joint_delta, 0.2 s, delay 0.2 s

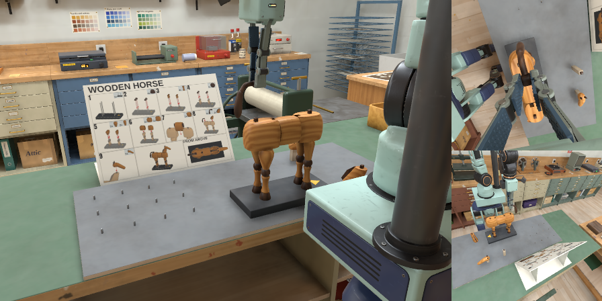R joints 67 8 85 111 -7 67 110, 401 90 325, 1 3 -100, 100 0 1, 15. Torso joints 430. Base. Camera -340 495 479, 85 -37 -37, -41 -91 -2

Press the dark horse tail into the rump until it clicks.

R485499490561512438505491 B500500500
